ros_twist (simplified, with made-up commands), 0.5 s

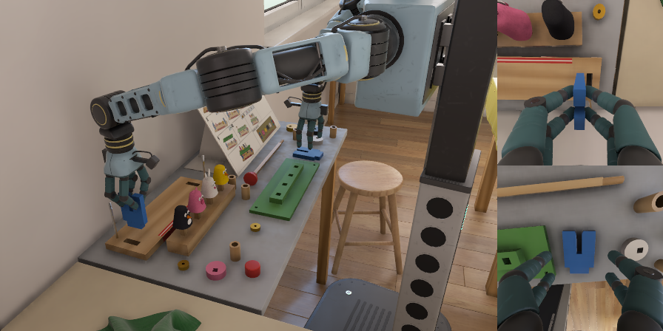R 328 -144 62, 0 0 -100, 8 -100 0, 78, tips 19 -47 131, 19 47 131, -19 47 131, -19 -47 131. L 499 479 123, 0 0 -100, -14 99 0, 6, tips 19 11 130, 19 -12 130, -19 -12 131, -19 11 131. Base. Camera -160 1012 631, 47 -75 -47, -85 -52 -3

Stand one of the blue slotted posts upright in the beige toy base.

right_twist: {linear: {x: 0.000, y: 0.000, z: 0.000}, angular: {x: 0.00, y: 0.00, z: 0.00}}
right_gripper: {position: 0.078}
right_thumb: {thumb_x: 0.000, thumb_y: 0.000, thumb_z: 0.000}
right_index: {index_x: 0.000, index_y: 0.000, index_z: 0.000}
right_middle: {middle_x: 0.000, middle_y: 0.000, middle_z: 0.000}
right_ring: {ring_x: 0.000, ring_y: 0.000, ring_z: 0.000}
left_twist: {linear: {x: -0.004, y: 0.046, z: -0.035}, angular: {x: -0.04, y: -0.03, z: -0.02}}
left_gripper: {position: 0.000}
left_thumb: {thumb_x: 0.000, thumb_y: 0.000, thumb_z: 0.000}
left_index: {index_x: 0.000, index_y: 0.000, index_z: 0.000}
left_middle: {middle_x: 0.000, middle_y: 0.000, middle_z: 0.000}
left_ring: {ring_x: 0.000, ring_y: 0.000, ring_z: 0.000}
cmd_vel: {linear: {x: 0.000, y: 0.000}, angular: {z: 0.000}}
